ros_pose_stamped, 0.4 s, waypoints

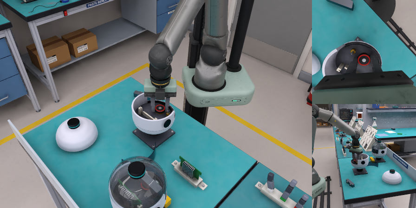R 335 -265 116, 0 0 -100, 9 100 0, 38. Base. Camera 1065 -337 799, -74 6 -67, 8 100 0
pose: {position: {x: 0.3352, y: -0.2651, z: 0.1160}, orientation: {x: -0.047, y: -0.999, z: -0.002, w: 0.001}}
gripper: {position: 0.0385}
base: {forward: 0.0000, left: 0.0000, turn_left: 0.000}

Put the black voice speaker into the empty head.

pose: {position: {x: 0.3352, y: -0.2650, z: 0.1142}, orientation: {x: -0.047, y: -0.999, z: 0.002, w: 0.000}}
gripper: {position: 0.0485}
